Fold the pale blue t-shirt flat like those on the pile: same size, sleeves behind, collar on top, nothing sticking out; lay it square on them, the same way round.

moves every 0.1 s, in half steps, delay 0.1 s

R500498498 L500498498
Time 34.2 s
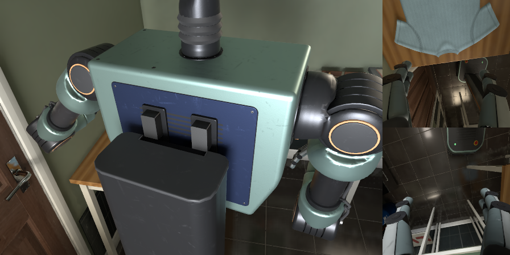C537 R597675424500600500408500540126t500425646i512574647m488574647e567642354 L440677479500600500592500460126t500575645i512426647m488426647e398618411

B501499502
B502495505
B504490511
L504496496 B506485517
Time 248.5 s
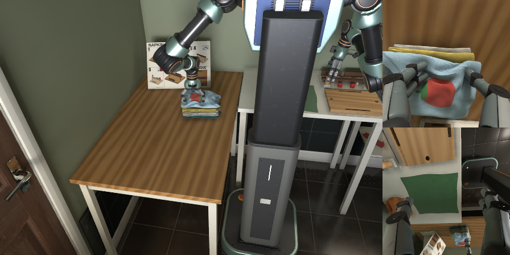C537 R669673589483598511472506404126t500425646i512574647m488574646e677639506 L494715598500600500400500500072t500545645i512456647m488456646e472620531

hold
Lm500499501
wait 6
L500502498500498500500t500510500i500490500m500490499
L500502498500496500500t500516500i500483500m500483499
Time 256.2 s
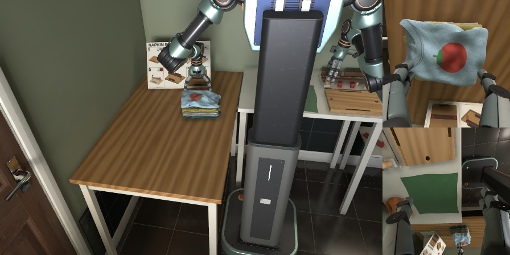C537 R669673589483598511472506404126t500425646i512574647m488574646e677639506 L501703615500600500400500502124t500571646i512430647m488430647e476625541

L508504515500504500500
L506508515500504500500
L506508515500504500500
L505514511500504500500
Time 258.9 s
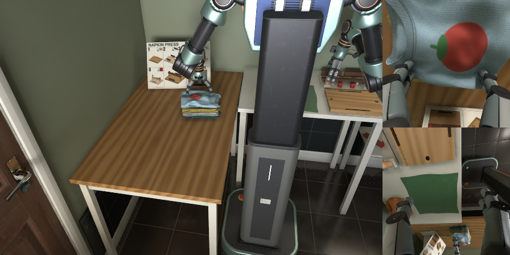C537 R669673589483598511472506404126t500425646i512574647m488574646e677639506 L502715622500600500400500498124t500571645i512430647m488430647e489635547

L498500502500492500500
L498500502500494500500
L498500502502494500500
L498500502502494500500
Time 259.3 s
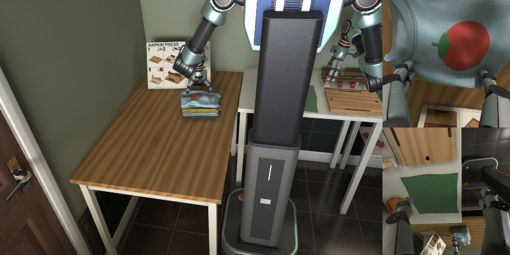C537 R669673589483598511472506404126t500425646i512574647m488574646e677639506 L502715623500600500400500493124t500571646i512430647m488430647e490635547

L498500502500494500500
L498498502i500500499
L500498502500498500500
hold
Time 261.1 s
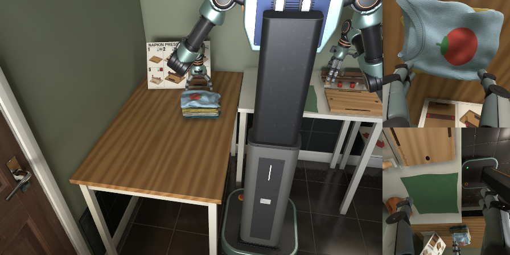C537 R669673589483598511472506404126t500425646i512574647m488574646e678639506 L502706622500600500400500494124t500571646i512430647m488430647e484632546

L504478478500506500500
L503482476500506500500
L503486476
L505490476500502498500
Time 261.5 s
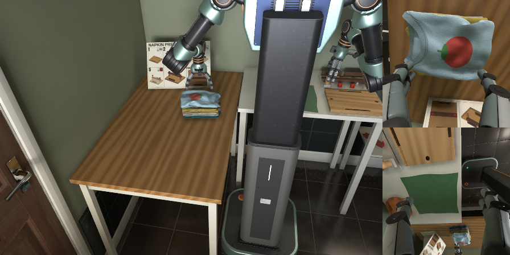C537 R669673589483598511472506404126t500425646i512574647m488574646e678639506 L503702618500600500400500498124t500571646i512430647m488430647e480628544

L503492476500502500500
L503494476500502500500
L502496478500502500500
L504496482
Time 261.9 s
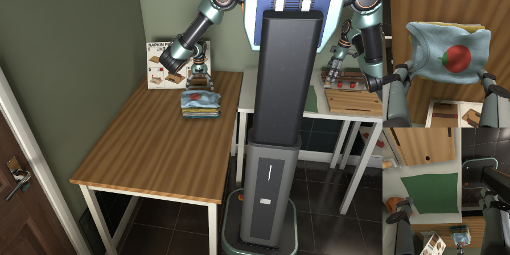C537 R669673589483598511472506404126t500425646i512574647m488574646e677639506 L503700613500600500400500499124t500571646i512430647m488430647e477626541

L502498484
L501498488
hold
hold
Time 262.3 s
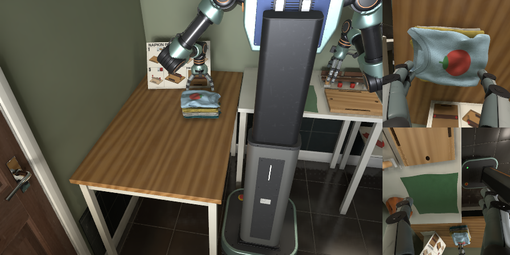C537 R669673589483598511472506404126t500425646i512574647m488574646e677639506 L504700611500600500400500500124t500571646i512430647m488430647e475624539

hold
L502502502500502500500
L503504506500502502500
L503508508500502502500
L503508510500504504500
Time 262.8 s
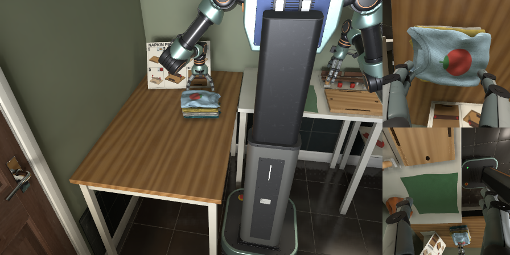C537 R669673589483598511472506404126t500425646i512574647m488574646e677639506 L504701612499600500400499501124t500571646i512430647m488430647e476625539

L505512511500504504500
L505514513502504504500
L505516511502504504500
L505516509502506504500
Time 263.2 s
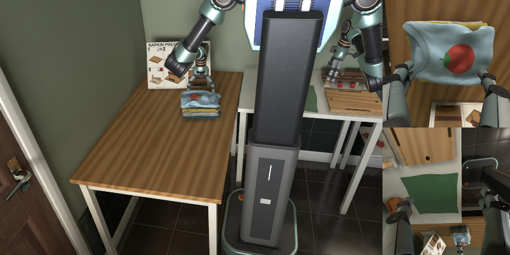C537 R669673589483598511472506404126t500425646i512574647m488574646e677639506 L505704614497600500400497504124t500571646i512430647m488430647e482630540

L505518509
L505520509500504502500
L505520507500502502500
L506520505500502504500
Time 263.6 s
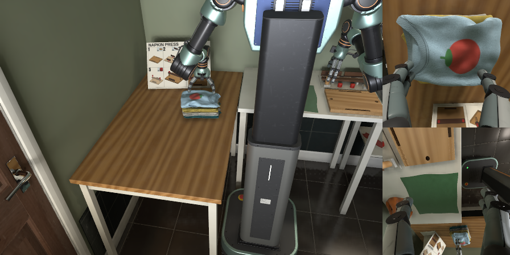C537 R669673589483598511472506404126t500425646i512574647m488574646e677639506 L506708617495600500400495507124t500571646i512430647m488430647e488634541

L504520502
L504518502502502502500
L500518500
L500516500
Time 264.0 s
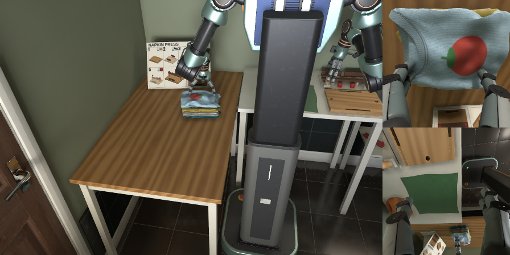C537 R669673589483598511472506404126t500425646i512574647m488574646e677639506 L507713618493600500401493508124t500571646i512430647m488430647e493637542

L500512500
L500510500
hold
hold
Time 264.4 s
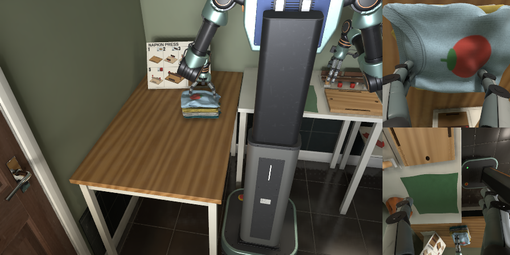C537 R669673589483598511472506404126t500425646i512574647m488574646e677639506 L506715618493600500401493508124t500571646i512430647m488430647e494638542

hold
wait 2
L498500496
hold
hold
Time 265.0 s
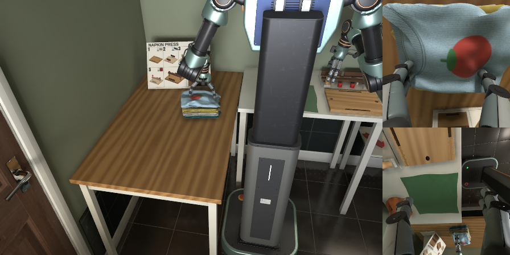C537 R669673589483598511472506404126t500425646i512574647m488574646e677639506 L506715618493600500401493508124t500571646i512430647m488430647e494638542

hold
Lt500500499m500501499
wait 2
L500502498
Lt500500501
Lm500500501
hold
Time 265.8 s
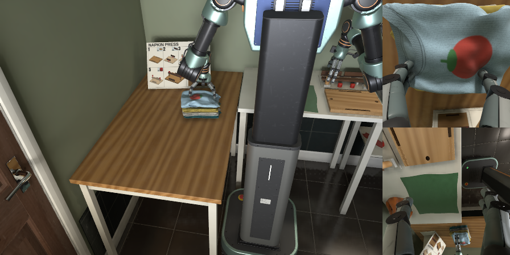C537 R669673589483598511472506404126t500425646i512574647m488574646e678639506 L506716618493600500401493508124t500571645i512430647m488430646e494638542

hold
L498500500
hold
hold
L500500498m500501501
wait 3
L498502498500498500500t500500499
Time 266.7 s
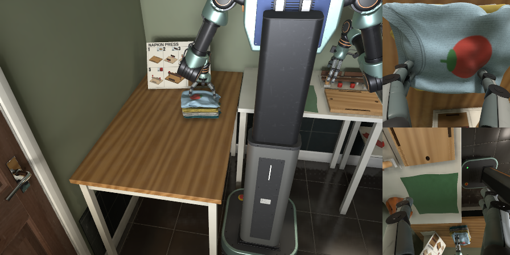C537 R669673589483598511472506404126t500425646i512574647m488574646e677639506 L506716618493600500401493508124t500571646i512430647m488430647e494638542

L498502500500496500500m500501500
L500500502500496500500
L500500502500496500500
L500500502500494500500
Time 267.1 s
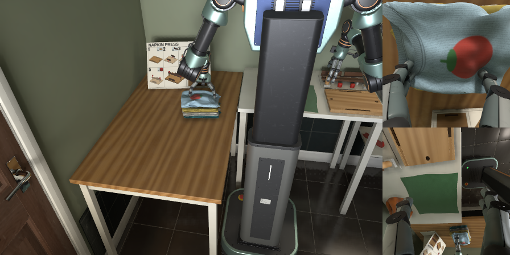C537 R669673589483598511472506404126t500425646i512574647m488574646e677639506 L506716618494600500400494506124t500571645i512430647m488430647e494638543

L500500502500494502500
L500500502500494502500t500500501
L500502502500494500500
L500502502500492500500t500499501
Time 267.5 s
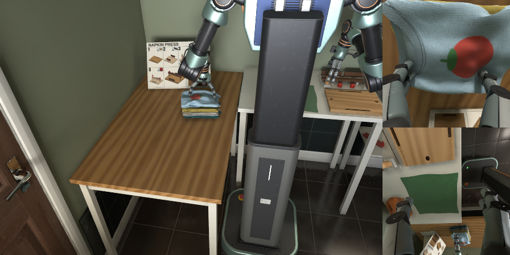C537 R669673589483598511472506404126t500425646i512574647m488574646e677639506 L507716619494600500400494502124t500572645i512430647m488430647e495638544

L498500502
L500500502500494500500m500501500
L500500504500494500500
L500500504500492502500
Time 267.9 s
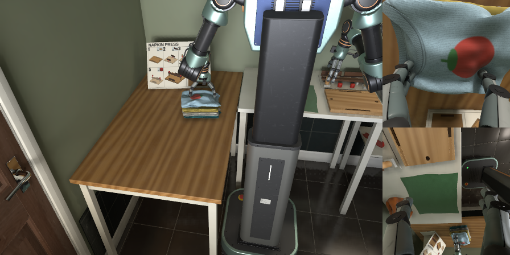C537 R669673589483598511472506404126t500425646i512574647m488574646e677639506 L506716619494600499400494498124t500571646i512430647m488430647e495638544

L500500502502494502500
L500500500502494500500
L498500500500496500500
hold
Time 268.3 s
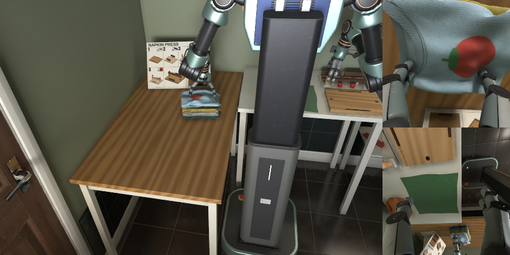C537 R669673589483598511472506404126t500425646i512574647m488574646e677639506 L507716620494600500400494494124t500571646i512430647m488430646e495638545

hold
hold
L500494498
L500488498
L498482498
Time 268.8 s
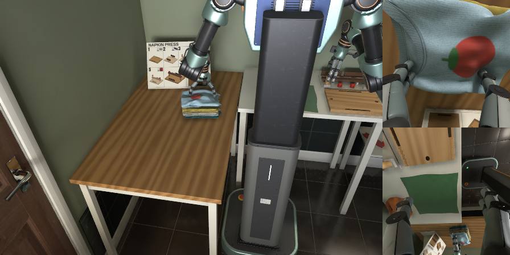C537 R669673589483598511472506404126t500425646i512574647m488574646e677639506 L506716620493600499400493494124t500571646i512430647m488430646e495638545

L498478498
L498474496502500498500m500500501
L498474496m500499500
L498474496500500498500
